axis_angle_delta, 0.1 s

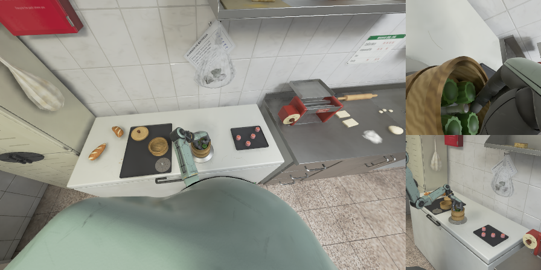R 515 226 110, -5 -47 -88, 99 -12 1, 22, tips 19 27 149, 20 85 150, 8 51 87, -13 48 78. Base. Head 26 56. Camera 94 31 927, 50 25 -83, 44 -90 0

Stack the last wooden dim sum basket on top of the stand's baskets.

position: 0.0 0.0 0.3; gripper: 2.2; thumb: 0.0 0.0 0.0; index: 0.0 0.0 0.0; middle: 0.0 0.0 0.1; ring: 0.0 0.0 0.1
base: 0.0 0.0 0.0
